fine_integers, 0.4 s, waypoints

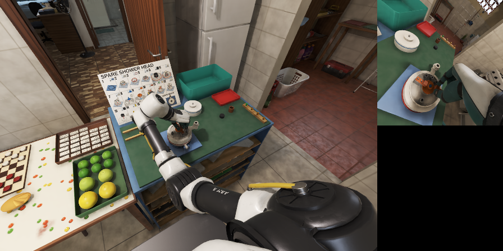R 524 -254 138, 0 -2 -100, -3 -100 2, 1, tips 16 35 125, 16 57 126, 7 45 63, -10 43 55, -22 42 51. Base. Camera 63 -41 701, 59 -33 -73, -48 -87 0
52434,-25364,13847,31198,-534,40,122,1588,3512,12468,1647,5740,12605,676,4528,6283,-1003,4334,5546,-2188,4190,5059,0,0,0

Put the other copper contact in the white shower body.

52384,-25421,13438,31200,-534,36,0,1727,4443,12214,1775,4773,12295,674,4456,6239,-1015,4361,5521,-2148,4190,5060,-2,-1,0
